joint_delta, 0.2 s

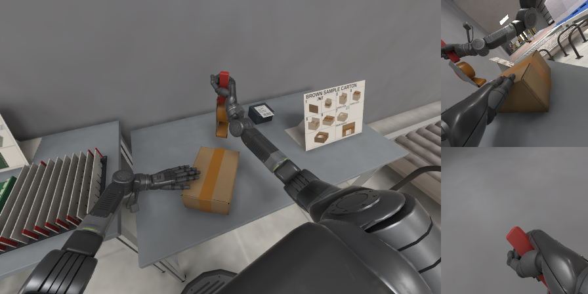R joints 26 32 -13 79 57 25 48, 635 -362 397, 82 50 28, 32 -80 51, 0, tips 28 52 114, 21 44 91, 6 33 77, -8 26 74, -20 25 71. L joints 48 -2 -49 34 102 -68 -98, 470 -104 48, -8 -43 -90, 18 88 -44, 30, tips 57 -103 74, 27 -144 97, 5 -153 102, -17 -145 98, -40 -123 85. Torso joints 368. Base. Head -32 46. Camera 61 -44 701, 59 -37 -72, -53 -85 0

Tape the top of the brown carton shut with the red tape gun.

R518489513466522460499500t503514492i499493494m500499494r500500497l501500495 L502498489496486508514485t499500500i499505505m499507507r500506505l501500500 B500500500 E501500
